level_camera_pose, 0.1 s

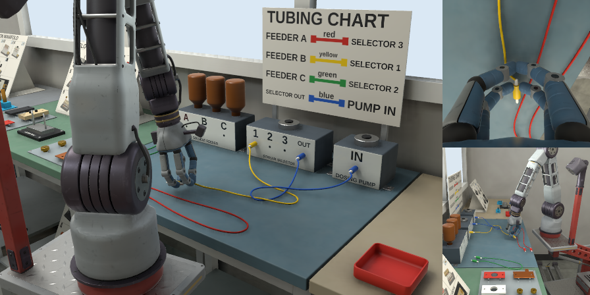R -106 478 1051, 19 98 -6, -33 1 -94, 0, tips 18 -4 145, 18 5 145, -18 11 144, -18 -11 144. Base. Camera 512, -1 35 94, 100 3 0
R473619513519598494467501406000t500500500i500500500m500500500r500500500 B500500500

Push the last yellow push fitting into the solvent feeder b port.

R473617513519598494467501406000t500523486i500467477m500468481r500532481
